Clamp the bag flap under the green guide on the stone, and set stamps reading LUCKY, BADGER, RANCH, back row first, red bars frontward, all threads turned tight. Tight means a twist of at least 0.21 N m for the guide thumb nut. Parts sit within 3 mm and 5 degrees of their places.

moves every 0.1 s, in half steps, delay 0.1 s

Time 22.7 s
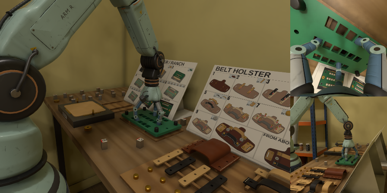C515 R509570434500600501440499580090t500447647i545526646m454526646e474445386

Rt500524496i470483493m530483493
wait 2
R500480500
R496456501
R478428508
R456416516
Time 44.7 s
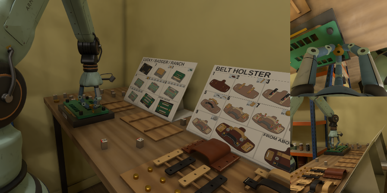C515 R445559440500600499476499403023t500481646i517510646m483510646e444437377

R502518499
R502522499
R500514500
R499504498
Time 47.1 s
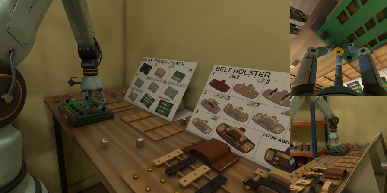C515 R445563441500600499556501583023t500481646i517509646m483510646e444439380

R502502499502620499500
R502502499499618498500
R502502499499618498500
R502502499502618499500
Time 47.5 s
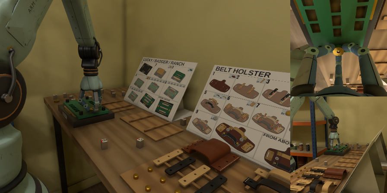C515 R446563441500600499600500497023t500481646i517509646m483510646e444439380

R502502499502620499500
R500502497500620500500
R500502497500620500500
R500502497499608498500
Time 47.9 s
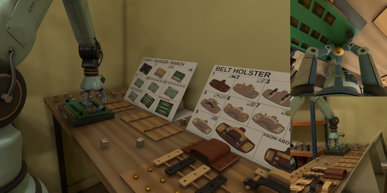C515 R446563441499600499568500426023t500481646i517509646m483510646e444439380

R499502498499566498500
R499502498500524500500
R499502498500504500500
hold
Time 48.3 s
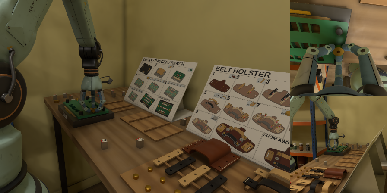C515 R446563440499600499522500402023t500481646i517509646m483510646e444439380

hold
Rt500510496i488494495m510492495
R500502500500496500500t500503499i496498499m504497499
R500502500500494500500t500499500i501500500m499501500
R499502498500486500500t500497500i503501500m497502500
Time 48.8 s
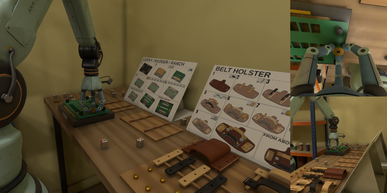C515 R446563440499600500523500403024t500480646i517510646m482510646e444439380

R499502498500446500500t500495500i504502500m496502500
R500502500500404500500m497502500
R500500500498388501500
R498498501498386501500i501501500
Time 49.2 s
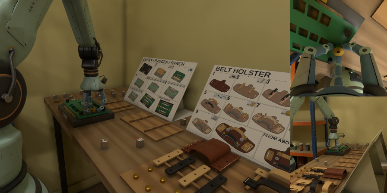C515 R446563440500600499567500426033t500475646i521511646m479512646e444439380

R498500501500384500500t500499500i501501500
R500500500501384502500i501501500m499501500
R500500500500384503500i501501500
R500500500500384500500
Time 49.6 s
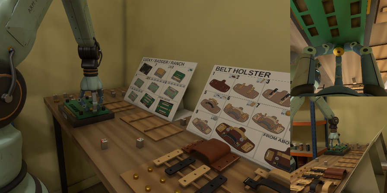C515 R446563440500600499600500504035t500474646i522512646m478513646e444439380

R500500500500386500500
R500500500500384500500
R500500500500386500500
R500500500498384501500
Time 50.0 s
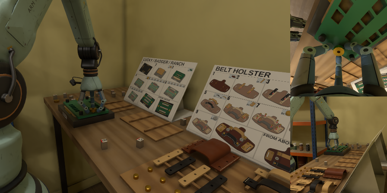C515 R446563440501600500560500580036t500474646i523513646m477513646e444439380

R500500500498384501500
R500500500500384500500
R500500500500386500500
R500500500500386500500
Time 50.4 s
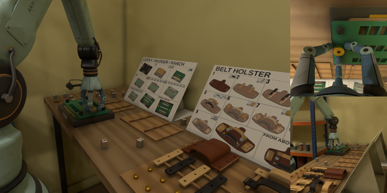C515 R446563440501600500487500599036t500474646i523513646m477513646e444439380

R500500500500384500500
R500500500500384500500
R500500500500384500500
R500500500500384500500
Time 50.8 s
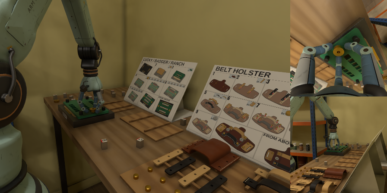C515 R446563440500600501415500553036t500474646i523513646m477513646e444439379

R500500500499384498500
R500500500499384498500
R500500500498386501500
R500500500498384501500
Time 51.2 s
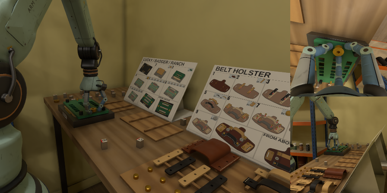C515 R446563440500600500409500459036t500474646i523513646m477513646e444439379

R500500500500384500500
R500500500500392500500t500505500i496498500m504498500
R500500500500430500500
R500500500500468500500t500505500i496498500m504498500
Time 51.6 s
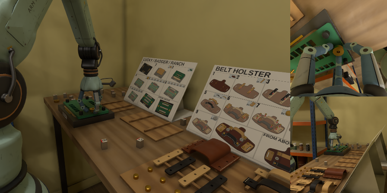C515 R446563440500600500468500405033t500476646i521512647m479513646e444439380

Rt500500501i496498500m504497500
R500500500500506500500t500499500i496498500
R500500500500550500500i496498500m504497500
R500500500500594500500t500505498i497498498m503498498
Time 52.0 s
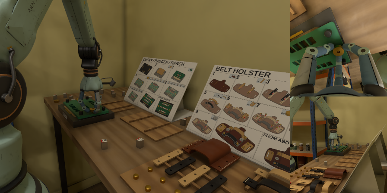C515 R446563440500600500468500405027t500477647i518510647m482511647e444439380

R500500500500614500500t500510496i490495495m509494495
R500500500502618499500t500514495i484493492m515491492
R498500501502618499500t500513494i483492491m516490491
R498498501500618500500t500512495
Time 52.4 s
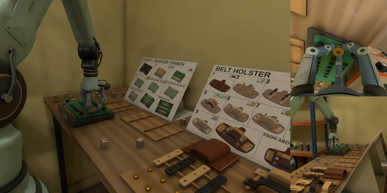C515 R446563440500600501407500462023t500480646i517508646m483511646e444439379

R500498500500618500500i483493491m515489491
R500500500500618500500
R500498500500616500500i483494491
R501498502500618500500
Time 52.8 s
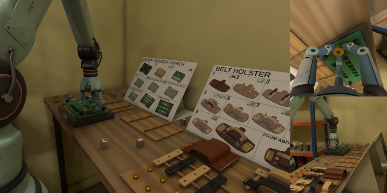C515 R445563440500600500412500548023t500481646i517508646m484511646e444439380

R501500502502618499500
R500498500502616499500
R500498500500618500500
R503500500500618500500
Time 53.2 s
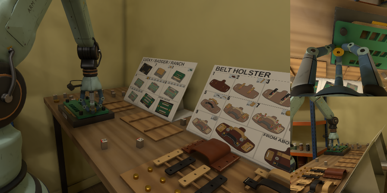C515 R445563440501600500482500598023t500481646i517508646m484511646e444439380

R502498499500620500500
R502498499500618500500
R502500499502618499500i483495492
R502498499502616499500
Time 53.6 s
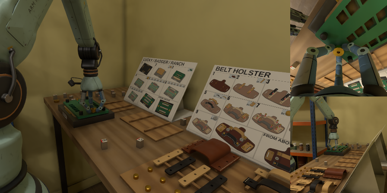C515 R445563441500600499566500575023t500481646i517508646m484511646e444439380

R500498497500620500500
R500500497500618500500
R500500497500618500500
R500498497500616500500
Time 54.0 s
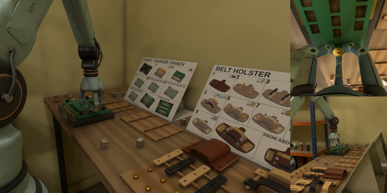C515 R446563441500600500600500495023t500481646i517508646m484511646e444439380

R500498497500618500500
R500498497499620498500
R499498498499618498500
R499500498502610499500i482496492
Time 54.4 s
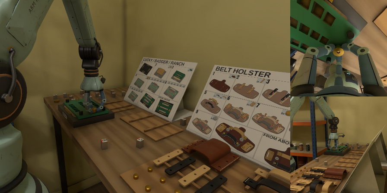C515 R446563441499600499559500419023t500481646i517508646m484511646e444439380

R499498498502570499500
R499498498500524500500
hold
hold
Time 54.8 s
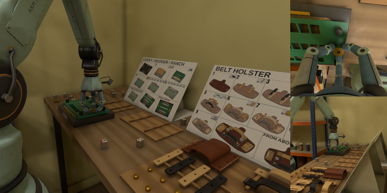C515 R446563441499600500520500402023t500481646i517509646m483511646e444439380

Rt500506497i491498496m508495496
R499498498500496500500t500501500i500499500m501500500
R499498498500494500500t500498500i502501500m498501500
R499500498500484500500t500496500i503502500m497502500
R499500498500446500500t500496500i503503500m496502500
R498500501500406500500m497502500
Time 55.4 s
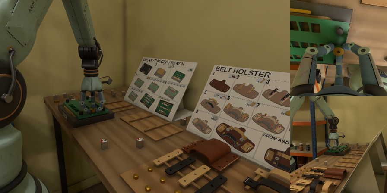C515 R446563440500600500526500404028t500478646i519510646m481512646e444439380

R498500501498388501500i503502500
R500500500498384501500t500499500m499500500
R502500499500384500500t500499500m499500500
R502500499500384500500t500499500i501501500m499500500
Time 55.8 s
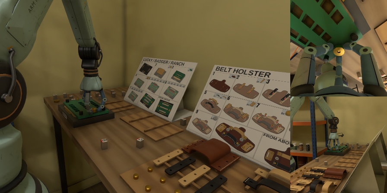C515 R445563440499600499587500450034t500475647i522512646m479514646e444439380

R500500500500384500500t500499500m499500500
R498500501500384500500
R500500500500384500500
R500500500498384501500
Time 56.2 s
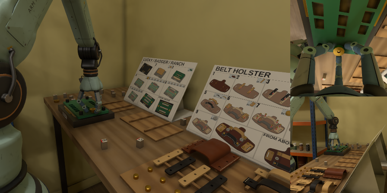C515 R445563440500600500593500536036t500474647i523513646m478514647e444439380

R500500500498382501500
R500500500500384500500
R500500500500386500500
R500500500500384500500
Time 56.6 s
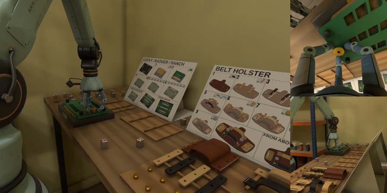C515 R446563440500600500541500591037t500474647i523513646m478513647e444439380

R501500502500384500500
R500500500498386501500
R500500500498386501500
R500500500500382500500
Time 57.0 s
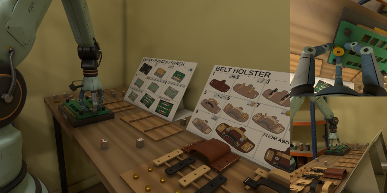C515 R446563440500600500447500585037t500474647i523513646m478513647e444439380

R500500500500384500500
R500500500500386500500
R500500500500386500500
R500500500500384500500
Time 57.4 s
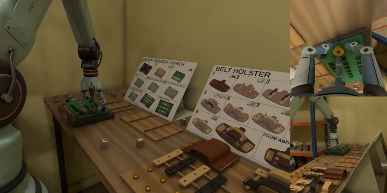C515 R446563440500600500401500512037t500474647i523513646m478513647e444439380

R500500500500382500500
R500500500500384500500
R500500500500384500500
R500500500500392500500t500505500i496498500m504497500
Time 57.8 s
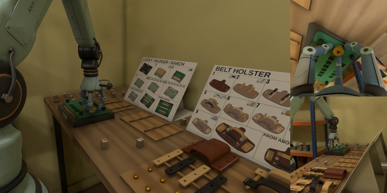C515 R446563440500600500428500431037t500474647i523513646m478513647e444439380

R500500500500428500500
R500500500500468500500t500505500i496498500m504497500
Rt500505500i496498500m504497500
R500500500500506500500t500499500i496498500m504498500
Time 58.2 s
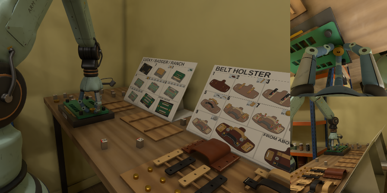C515 R446563440500600500475500403029t500478647i520511646m481511647e444439380

R500500500500550500500t500499500i496498500m501500500
R500500500500594500500t500504498i497499498m504498498
R500500500500614500500t500511496i491496495m509494495
R500500500500618500500t500514495i485493492m515490492
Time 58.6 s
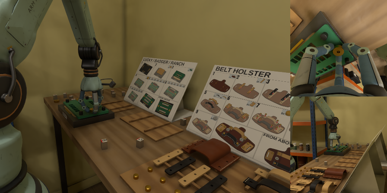C515 R446563440500600500442500418026t500478647i518509647m482511647e444439380

R500500500500620500500t500514494i483492491m517489490
R500498500500616500500
R498498501500618500500m516489491
R498498501500618500500
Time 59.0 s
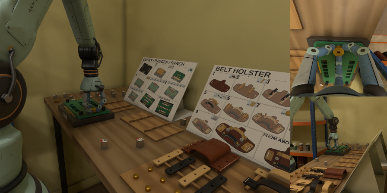C515 R446563440500600501400500494023t500481646i518508646m484511646e444439380

R500498500500620500500
R500498500500618500500
R500498500499618498500
R500498500499618498500i483494492
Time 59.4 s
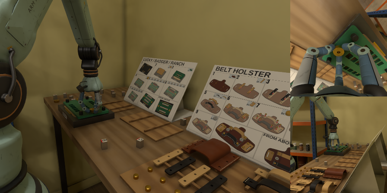C515 R446564440500600501433500574023t500481646i518508646m484511646e444439380

R500498500502618499500
R500498500502618499500
R500498500500620500500
R500498500500618500500
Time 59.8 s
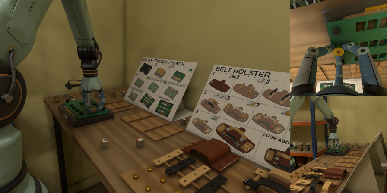C515 R445564440501600500504500600023t500481646i518508646m484511646e444439380

R502498499502618499500
R502498499502618499500
R502498499500618500500i482495492
R502500499500618500500
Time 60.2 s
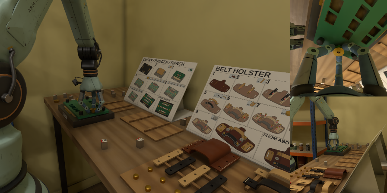C515 R445564441501600499587500549023t500481646i518508646m484511646e444439380

R502500499502618499500
R502498499502616499500
R500500497500618500500
R500500497500618500500
